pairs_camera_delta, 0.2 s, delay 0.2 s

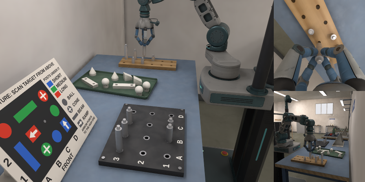R 47 -305 1485, 0 88 47, -100 4 -7, 16, tips 0 -18 156, 18 0 157, 0 17 157, -17 0 157. Base. Camera 571, 0 -88 -47

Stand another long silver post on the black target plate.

position x=-7 y=-5 z=-82 rotation rx=+0.0 ry=-2.2 rz=-1.2 grip=-15 thumb thumb_x=+0 thumb_y=+10 thumb_z=-5 index index_x=-18 index_y=+0 index_z=-9 middle middle_x=+0 middle_y=-17 middle_z=-9 ring ring_x=+19 ring_y=+0 ring_z=-10 | base forward=+0 left=+0 turn_left=+0.0
